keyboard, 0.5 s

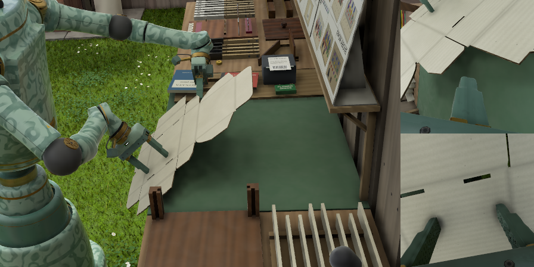R -201 940 1427, 67 75 -4, -74 67 5, 76. L -61 871 1703, -5 58 -81, 5 81 58, 0. Base. Camera 1759, -3 51 86, 100 7 0

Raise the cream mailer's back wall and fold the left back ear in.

R> d1 f1 L> a7 r6 s28 i2
